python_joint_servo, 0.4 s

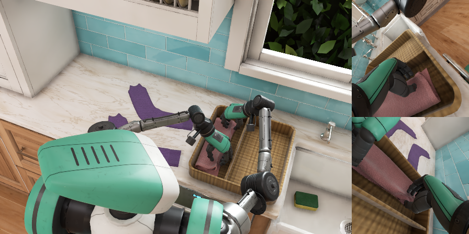R joints 72 30 -36 53 79 -84 -75, 655 -238 955, 20 -4 -98, 17 99 0, 23, tips 15 28 125, 21 65 125, 4 65 126, -13 65 122, -27 67 109. L joints 87 -2 -80 64 99 -65 -39, 465 -205 955, 0 0 -100, 17 99 0, 23, tips 15 -28 124, 20 -66 125, 4 -65 125, -13 -66 122, -28 -68 109. Torso joints 253. Base. Camera -366 -205 2030, 68 14 -72, 22 -98 2
right.servo_j([1.248, 0.526, -0.637, 0.933, 1.387, -1.460, -1.308])
right.gripper.move(0.023)
right.move_thumb(0.015, 0.028, 0.125)
right.move_index(0.021, 0.065, 0.125)
right.move_middle(0.004, 0.065, 0.126)
right.move_ring(-0.013, 0.065, 0.122)
right.move_little(-0.027, 0.067, 0.109)
left.servo_j([1.519, -0.044, -1.393, 1.111, 1.727, -1.136, -0.680])
left.gripper.move(0.023)
left.move_thumb(0.015, -0.028, 0.124)
left.move_index(0.020, -0.066, 0.125)
left.move_middle(0.004, -0.065, 0.125)
left.move_ring(-0.013, -0.066, 0.122)
left.move_little(-0.028, -0.068, 0.109)
torso.move(0.253)
base.move(0.000, 0.000, 0.000)

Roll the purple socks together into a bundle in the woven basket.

right.servo_j([1.268, 0.531, -0.634, 0.945, 1.389, -1.483, -1.288])
right.gripper.move(0.022)
right.move_ring(-0.013, 0.066, 0.122)
right.move_little(-0.027, 0.068, 0.109)
left.servo_j([1.575, -0.032, -1.431, 1.117, 1.804, -1.120, -0.680])
left.move_middle(0.004, -0.066, 0.125)
left.move_ring(-0.012, -0.066, 0.122)
torso.move(0.254)
